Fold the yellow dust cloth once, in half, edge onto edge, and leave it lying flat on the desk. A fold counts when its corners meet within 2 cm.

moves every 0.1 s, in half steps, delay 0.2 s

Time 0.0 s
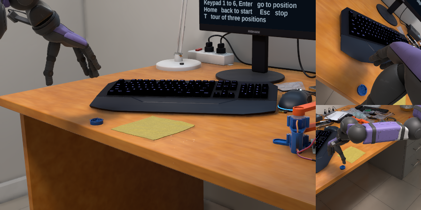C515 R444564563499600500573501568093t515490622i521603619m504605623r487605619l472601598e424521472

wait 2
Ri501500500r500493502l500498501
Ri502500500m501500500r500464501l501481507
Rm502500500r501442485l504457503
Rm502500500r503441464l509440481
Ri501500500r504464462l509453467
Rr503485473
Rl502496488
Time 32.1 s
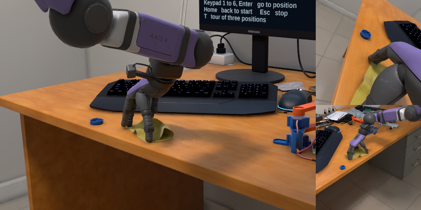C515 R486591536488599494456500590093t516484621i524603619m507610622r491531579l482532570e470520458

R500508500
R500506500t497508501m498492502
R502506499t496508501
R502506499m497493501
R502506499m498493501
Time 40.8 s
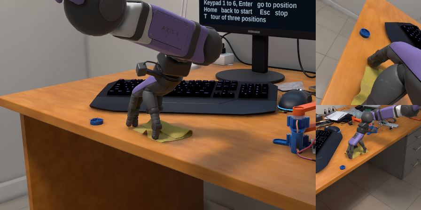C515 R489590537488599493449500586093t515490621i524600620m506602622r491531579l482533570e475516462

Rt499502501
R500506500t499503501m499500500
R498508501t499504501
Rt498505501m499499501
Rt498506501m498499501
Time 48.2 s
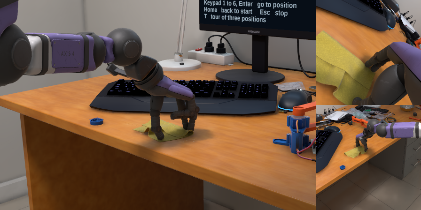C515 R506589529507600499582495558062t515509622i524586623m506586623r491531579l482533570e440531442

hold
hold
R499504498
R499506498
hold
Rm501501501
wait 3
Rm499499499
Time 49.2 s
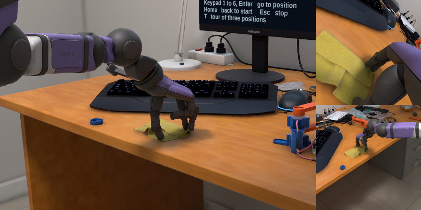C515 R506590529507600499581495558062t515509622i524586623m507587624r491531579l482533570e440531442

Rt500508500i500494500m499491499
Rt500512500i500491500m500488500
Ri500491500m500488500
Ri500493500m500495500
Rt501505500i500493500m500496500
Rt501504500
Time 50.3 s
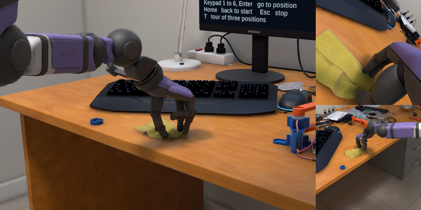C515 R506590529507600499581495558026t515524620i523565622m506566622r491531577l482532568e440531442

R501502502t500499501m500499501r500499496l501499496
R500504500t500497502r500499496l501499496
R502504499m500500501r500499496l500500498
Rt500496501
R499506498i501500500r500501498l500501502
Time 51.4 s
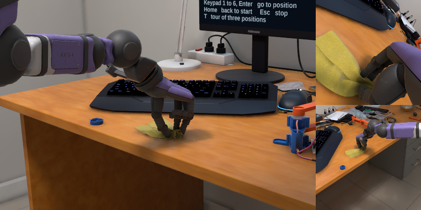C515 R506590529507600499581495558015t515530620i524559622m507561623r492530574l483531565e440531442

R493506492t500496502i500499500m500499500l500500502
R491506493i500498500
R491506493t500497502m500498500l500501502
R493508492t500497501i500498500r499500500
R493508492t500497501m500498500
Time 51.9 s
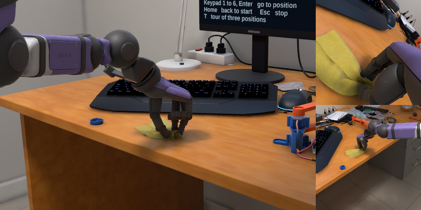C515 R504590528507600499581495558014t515530621i524558622m507560623r492531576l482531568e439531440

R493506492i500498500
R493506492
Rt500496502m500499500r501500500
Rt500497502i500499500
Ri500499500m500499500
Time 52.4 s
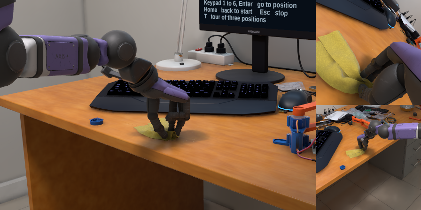C515 R503590528507600499581495558010t515532620i524556622m507558623r491531577l482532569e438531439

Rt500497501i500498500m500498500
Rt500495501i500501500m500501500
R501506497t500487502i501513502m500513501l500500501
R502506499t499478502i501526502m500524501r499500501l500500502
R503506501t500477502i500527501m500525500
R502506499498500501500t500478500i499517499
R501508497t500481500m500508499
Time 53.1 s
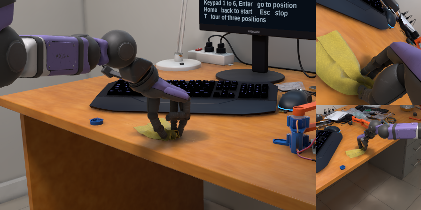C515 R504590528507600499581495558035t515524621i525574624m507574624r491531578l482532570e439531440

R501508497t500484499
R501508497t501488500
R501508497
R502506499t501495500
R502506499t501497501
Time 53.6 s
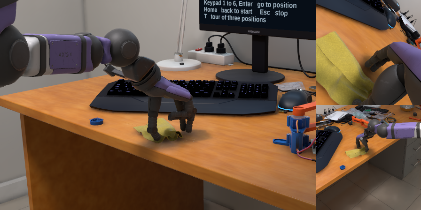C515 R505590529506600499581496558067t515504621i524586623m507586623r491531578l481532570e439531441

R502506499t501499501
R502506499t501501501
R502508499498500501500t501503500
R503506501t501505500
Rt501506500
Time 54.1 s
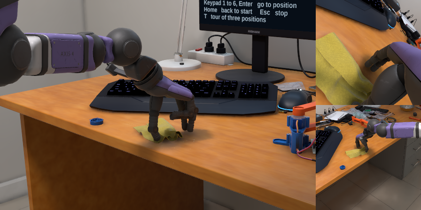C515 R505590529506600498582496558069t515502622i524586623m507586623r491531578l481532570e440531443

R503504501t501506500
R505504501t501505499
hold
hold
Rt500501500
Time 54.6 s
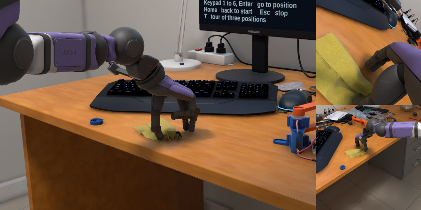C515 R506590530505600497582497558062t516509621i524586623m507586623r491531578l481532570e441531444

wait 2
R500490500
R501478497
R500458496t499499501
R497444488500502500500
R498434478503504505500
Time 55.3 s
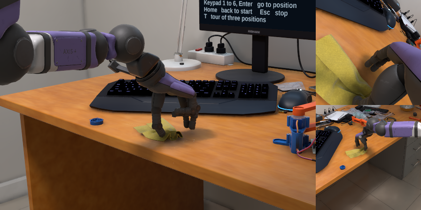C515 R506587529506600498582497558061t516510621i524586623m507586623r491531578l481532570e440531443

R499438470504506511500
R501462478502506508500
R500486496
hold
R500500500
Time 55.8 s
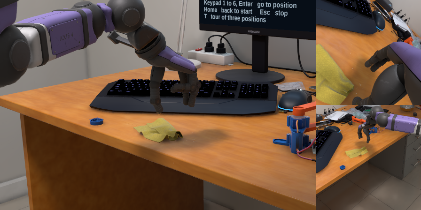C515 R506573525501600500584499555062t515509622i524586623m507586623r491531578l481532570e440531442

R498502501500498500500t500504500i500493500m500496500
R494508506497492499500t500505500m500495500
R490518511496484498500m500495500
R484526516495474496500m500495500
R481534516495470496500t500502500
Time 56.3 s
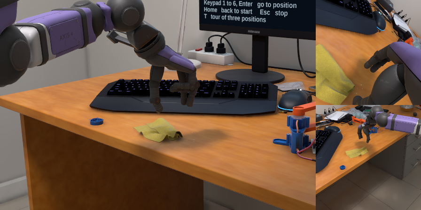C515 R505575526502600499580499560052t515513622i524579623m507582623r491531578l481532570e440531441

R483536515495470496500t500502500
R487534510495472496500t500501499i500498500m500498499
R494526506496478498500t500506499i499496500m500496499r500499497l501500498
R497518502499486498500t500501500i500499500m500499500r500500499l501501500
R498510501500492500500t500504500i500498500m500498500r500500498l501500499
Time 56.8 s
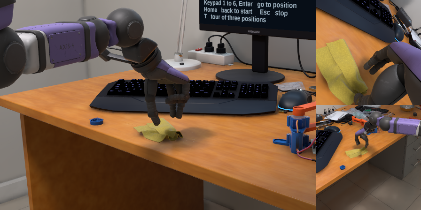C515 R501583529506600495564500577047t515516622i524578623m507578623r491531578l481532570e439531438

R497504499500498500500t500498500i500502500m500503500r500500501l500500502
R501500502t500498500
hold
hold
R500504500l501501500
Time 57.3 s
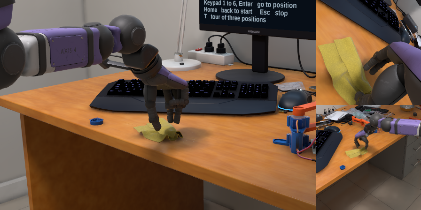C515 R501585529507600494560500580047t515517622i523578623m507579623r491531578l481532571e439531438

R500508500
R499510498
R500508500
R500508500
R500508500
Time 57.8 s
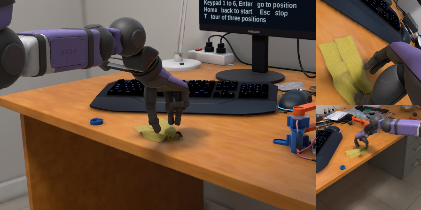C515 R501586529507600494560500580047t515516622i523578623m507579623r491531579l482532570e439531438

R500510500
R500510500
R500510500
R500510500
R500508500
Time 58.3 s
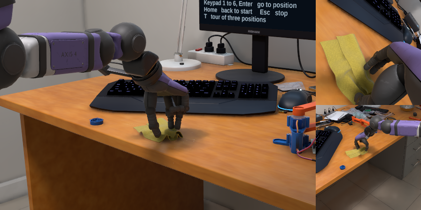C515 R501589529507600494560500580047t515516622i523578623m507579623r491531579l482532570e439531438

R500508500
R500510500
R500500500
R499500498
hold
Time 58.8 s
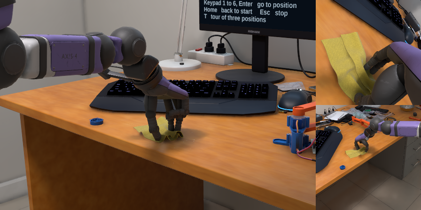C515 R501590529507600494560500580047t515516622i523578623m507579622r491531579l482532570e439531438

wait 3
Rt500500501
R500502500i501500501
R500504500
hold
R499506498t501501500i500506500
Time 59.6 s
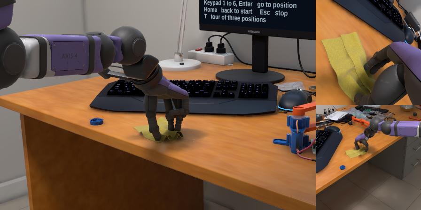C515 R501590529507600494560500580048t515516622i524578624m507579622r491531579l482532570e439531438

Rt501507499i499503500m500497500r500500498l501500499
Rt501513497i499499499m500494499r500499496l501499496
Rt501515497i499495500m499493499l502499496
R498504497t501508498i500497499m500497499l501500498
R494504494500502500500t500494502i500503500m500506501r501500500l501500501
R494504494498504501500t499479503i501510500m500515502r500501502l500501502
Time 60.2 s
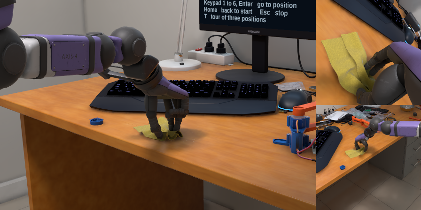C515 R501590529507600495560500580032t516529620i523579623m506573622r491530575l483531566e439531438

R494504494498504501500t499476502i501511499m500517501l500500504
R495504496500504500500t500478500i500510499l499501502
R493504492500506500500t500483499i500506499r500500501l500501502
R494504494t501488499i500502500l500501502
R493504497500504500500i500499500
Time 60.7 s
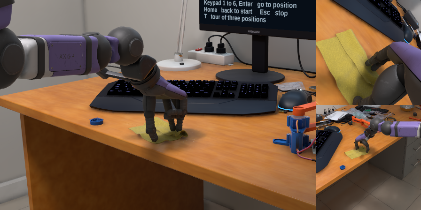C515 R500590528507600495563500578071t514505622i524591622m506590623r491531578l482532569e438531437

R495502496500504500500t501502500i500498500m500498500r500500499l500500501
Rt501512501i500495501m500494500r500499496l501499498
R499502498t501519501i500493501m500491500l501499496
Rt501515501r500499496l502499496
Rt501508500r500499496l502499496
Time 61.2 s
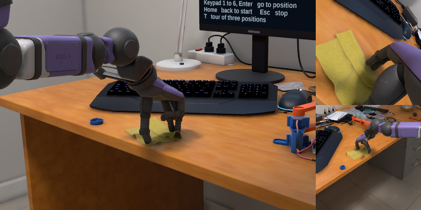C515 R499590527506600494565501576071t514503622i524590623m506587623r492531577l482532569e438531437

Rt501502500i500497500r500499496l501499496
Rr500499496
R500498500500500500500m500499500r500499496l500500498
R499492498i500498500m500498500r500500497l500501500
R500484500i500498500r500501500l500501502
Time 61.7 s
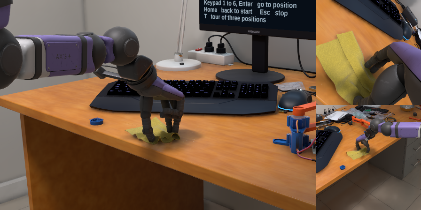C515 R499590527506600494565501576056t515512622i524584623m506582623r492529571l483530562e438531437

R500474500i500498500r500501502l500501504
R501468502t500492500i500508500m500510500r499502507l499501507
R501478502t500491500i500509499m500511500r500500505
Rr500501503l500501505
Rr500501501
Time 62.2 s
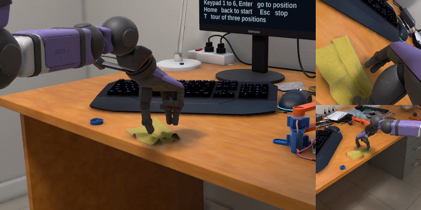C515 R499584528506600494565501576069t515505622i524590623m506590623r492531577l482532569e438531437

R500500500t500502500i500498500m500498500
R500496500500504500500t500511500i500490500m500489500
R500492500501510502500t500512500i500487500m500488500
R500488500504516502500t500510500i500487500m500488500
R499486498504520502500i500487500m500488500
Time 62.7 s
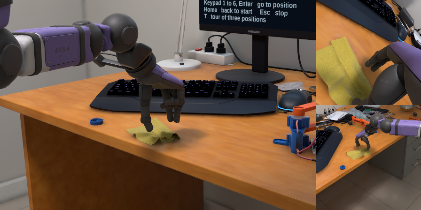C515 R499583528505600494568501574054t515512622i524582623m506582623r491532578l482532570e438531437

R498484497504524502500t500504500i500488500m500488500
R499480498504528502500t500505500i500495500m500495500
R499478498504528502500t500507500i500496500m500494500
R498478501504528502500t500508500
R499484498503526501500t500502499m500498499
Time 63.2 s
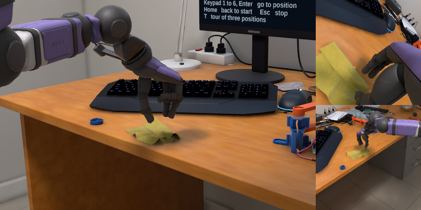C515 R498578527502600498583500556031t515521622i524568623m506568623r491532578l482532570e438531442

R497486499501522502500t500506498i500495499m500496498r500499498l500500499
R496490498501516502500t500505500i500499500m500499500r500499500l500500501
R498492501501510502500t500504499i500499500m500498500r500499499l500500501
R499498498500506500500t501508498i499497499m500496499r500499496l501500498
Rt500499500i500501500m500501500r500500499l500501501
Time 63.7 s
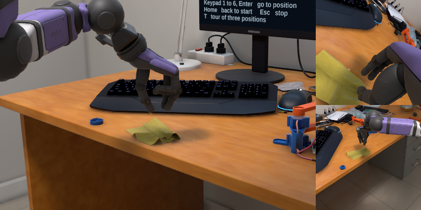C515 R497575527500600500591500540019t515529621i524564623m506564622r492531578l482532570e439530448

Rt500503500i500499500m500499500r500500499l501500500
Rt500507499i500498500m500498500r500499496l501500498
Rt501510497i499495499m500496498r500499497
R494508506497500499500t500506498i500498499m500498499r500499497
R487522513496500498500t500497501i500502501m500503501r500500501l501500502
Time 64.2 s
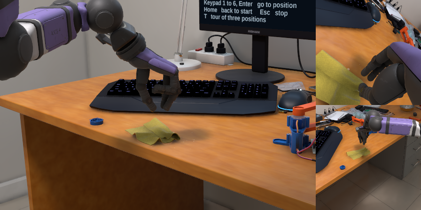C515 R497575527500600500592500539007t516538620i523560622m506560621r492530575l482532567e439530448

R481536518495500496500t499490503i501506501m500506502r500501503l500501504
R481548516493500497500t499490503i501506501m500506502
R485542514493500497500
R492532507i500502500
R498520504497500499500
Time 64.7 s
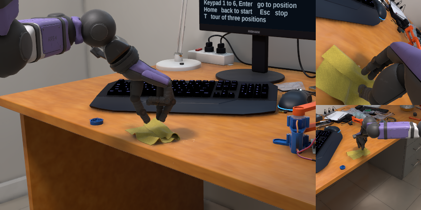C515 R493584531503600495592499539021t515530622i524566623m506566623r492531578l482532570e438529451

hold
hold
Ri500499500
hold
R500502500
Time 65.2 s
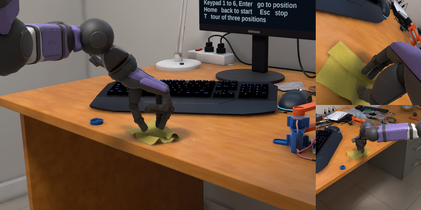C515 R493587531503600494592499539022t515529622i524566623m506566623r492531578l482532570e438529452

R500506500
R500510500
R500510500
R500508500
R500508500
R500510500
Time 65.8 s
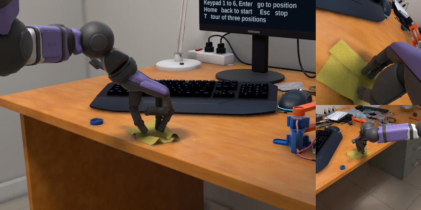C515 R493588531503600493592500539022t515529622i524566623m506566623r492531578l482532570e438529452

R500510500
R500508500
R500500500
Ri500501500
hold
